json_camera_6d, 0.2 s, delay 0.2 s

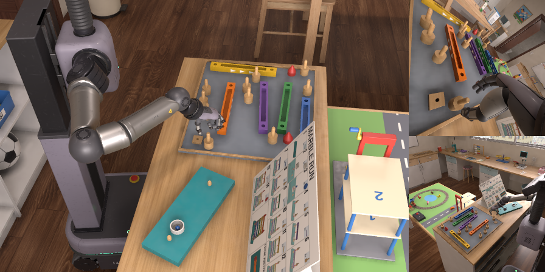R 13 -22 1503, 3 70 71, 91 -32 27, 43, tips 13 11 105, 19 67 106, 5 67 105, -9 34 56. Base. Camera 1961, -3 -70 -71
{"arm": {"position": [0.013, -0.022, 1.503], "rotation": [-0.419, -0.639, 0.645, 0.907, -0.319, 0.273], "gripper": 0.043, "thumb": [0.013, 0.011, 0.105], "index": [0.019, 0.067, 0.106], "middle": [0.005, 0.067, 0.105], "ring": [-0.009, 0.034, 0.056]}, "base": [0.000, 0.000, 0.000]}

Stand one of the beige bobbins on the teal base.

{"arm": {"position": [0.014, 0.012, 1.535], "rotation": [-0.419, -0.639, 0.645, 0.907, -0.320, 0.273], "gripper": 0.043, "thumb": [0.013, 0.011, 0.105], "index": [0.019, 0.066, 0.106], "middle": [0.005, 0.067, 0.105], "ring": [-0.009, 0.034, 0.056]}, "base": [0.000, 0.000, 0.000]}
